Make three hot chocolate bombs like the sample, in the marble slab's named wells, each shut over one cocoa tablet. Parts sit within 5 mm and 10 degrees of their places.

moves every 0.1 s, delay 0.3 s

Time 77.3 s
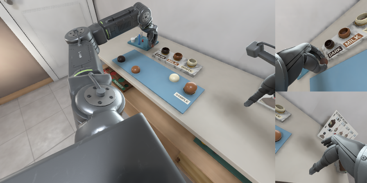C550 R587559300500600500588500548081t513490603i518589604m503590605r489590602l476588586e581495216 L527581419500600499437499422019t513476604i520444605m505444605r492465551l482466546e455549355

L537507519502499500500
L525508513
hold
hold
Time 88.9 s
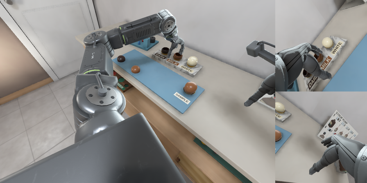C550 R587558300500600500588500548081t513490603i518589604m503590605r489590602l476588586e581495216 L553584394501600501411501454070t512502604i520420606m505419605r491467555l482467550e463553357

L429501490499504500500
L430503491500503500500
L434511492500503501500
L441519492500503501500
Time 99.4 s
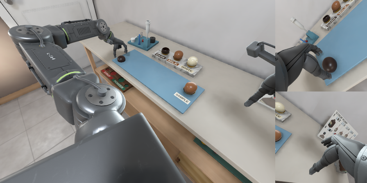C550 R587558300500600500588500548081t513490603i518589604m503590605r489590602l476588586e581495216 L475596415500600501425501434070t512502604i520419605m505420605r492466556l482467550e427540334

L500516499
L500512498
hold
hold
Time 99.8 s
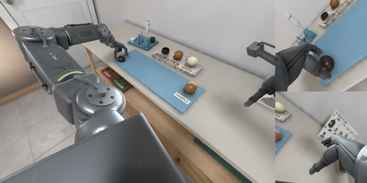C550 R587558300500600500588500548081t513490603i518589604m503590605r489590602l476588586e581495216 L476602415500600500425499434070t512502604i520419605m505420605r492466556l482467550e428541335

hold
hold
Lt500494500i499506500m500506500
Lt500488500i499512500m500511500
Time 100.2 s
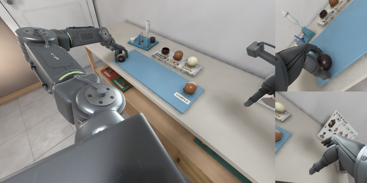C550 R587558300500600500588500548081t513490603i518589604m503590605r489590602l476588586e581495216 L476605415500600500425500434070t512502604i520419605m505419605r492466556l482467550e428542336

Lt500496500i500502500m500503500
Lt500493500i500502500m500505500r500500498l500500498
Lt501493500i500503500m500505500
Lr500500497
L500496499t500494500i500504500l501500498
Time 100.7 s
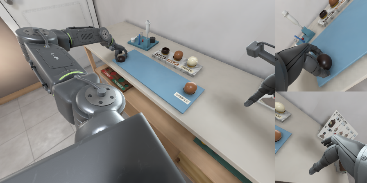C550 R587559300500600500588500548081t513490603i518589604m503590605r489590602l476588586e581495216 L476605415500600500425500434056t512495604i520427605m505426605r492466556l482467550e428542336

L500488499t500493500i500504500m500504500r500500498
L500475499r500500498l500500498
L500460499r500500498l500500498
L507452500
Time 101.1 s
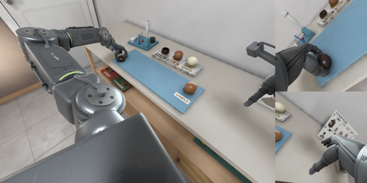C550 R587558300500600500588500548081t513490603i518589604m503590605r489590602l476588586e581495216 L476605415500600500425499434052t513492604i520428605m505428605r492466553l482467548e428542336

L519449503
L534455507r500499499l500499499
L548468510
L558481512
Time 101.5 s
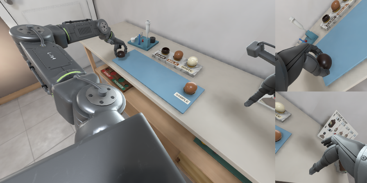C550 R588558300500600500588500548081t513490603i518589604m503590605r489590602l476588586e582495216 L476594415499600500425499434051t512492605i520428605m505428605r492466551l482467545e427540334

L563491513
L565496513r499499499
L565498513501500499500
L565499513
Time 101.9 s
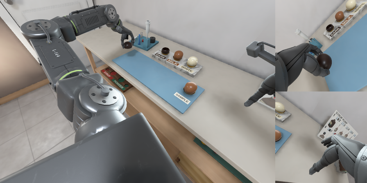C550 R588558300500600500588500548081t513490603i518589604m503590605r489590602l476588586e581495216 L490582419499600499425499434051t512492605i520428605m505428605r492466550l482466545e434539341

L565499513
L565499513
L565499513
L565500512
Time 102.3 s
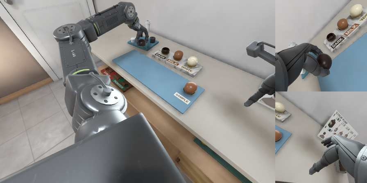C550 R587558300500600500588500548081t513490603i518589604m503590605r489590602l476588586e581495216 L512581424500600499425499434051t512492605i520428605m505428605r491465549l482466544e449546352

L563501511
L555503510
L544506508
L529507505
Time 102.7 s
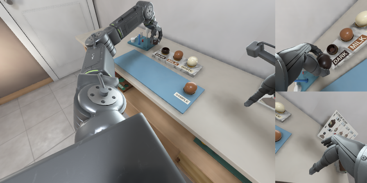C550 R587558300500600500588500548081t513490603i518589604m503590605r489590602l476588586e581495216 L534581429500600499425499434051t512492605i520428605m505428605r491465549l482466544e470555359

L515504502
hold
hold
hold
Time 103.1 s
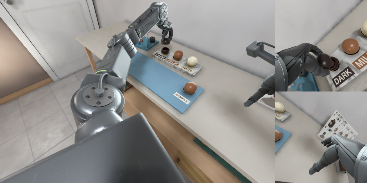C550 R587559300500600500588500548081t513490603i518589604m503590605r489590602l476588586e581495216 L550584432500600499425499434051t512492605i520428605m505428605r491465549l482466544e489556360

hold
L499503498
L499508498
L499515498e497504500
L499520499
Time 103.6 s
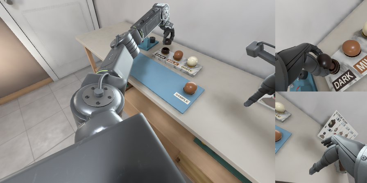C550 R587558300500600500588500548081t513490603i518589604m503590605r489590602l476588586e581495216 L552584432500600500425500434051t512492605i520428605m505428605r491465549l482466544e491556359

L500521498
L500520498
L500515498
L499511498
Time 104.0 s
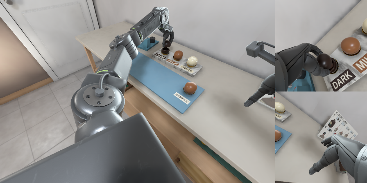C550 R587558300500600500588500548081t513490603i518589604m503590605r489590602l476588586e581495216 L552589433500600500425500434051t512492605i520428605m505428605r491465549l482466544e489557360

hold
hold
hold
hold
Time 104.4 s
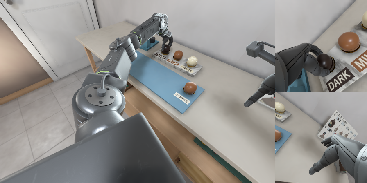C550 R587558300500600500588500548081t513490603i518589604m503590605r489590602l476588586e581495216 L552595432500600500425500434051t512492605i520428605m505428605r491465549l482466544e489559359

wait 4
L499499498t501497500i500502500m500502500
L499500498t500501500i500501500m500501500
Li500499500m500499500
Lt500501500i500498500m500498500
Lt500502500i500497500m500497500
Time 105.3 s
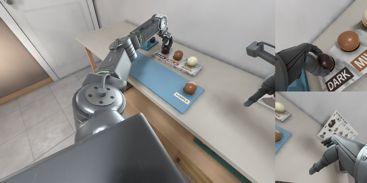C550 R587558300500600500588500548081t513490603i518589604m503590605r489590602l476588586e581495216 L552596432500600500425500434051t512492605i520428605m505428605r491465549l482466544e488560359

L500498498t500503500i500497500m500497500
L500492498t500509500i500492500m500492500r500500502l500500501
L500484498t500512500i500491500m500489500l500501503
L499471498i500491500r501502503
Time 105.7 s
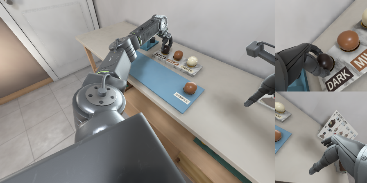C550 R587558300500600500588500548081t513490603i518589604m503590605r489590602l476588586e581495216 L552596432500600500425500434056t513495605i520426605m505426605r491465549l482466544e488560359

L499459496r500502503l500500503
L497449492r500501503
L496444489
L495449486r500500502l501500501
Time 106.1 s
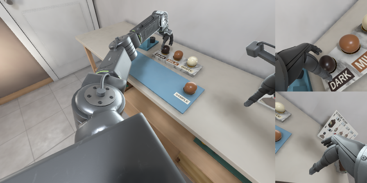C550 R587558300500600500588500548081t513490603i518589604m503590605r489590602l476588586e581495216 L552590432500600500425500434079t512507604i520414605m505415605r492466552l482467547e489558359

L495459486
L497475490r500500501
L498487494l500501501
hold
